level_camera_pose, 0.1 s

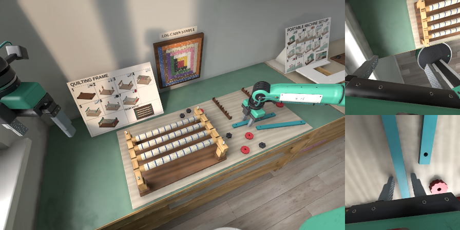R 368 685 546, 0 100 0, 29 0 -96, 38. L -308 283 218, -1 100 0, 100 1 -6, 110. Base. Camera 709, -4 75 67, 100 5 0
R592671387500600500529500404038 L423571305499600500600501494110 B500500500

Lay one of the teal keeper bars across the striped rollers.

R592671387500600501529501404000
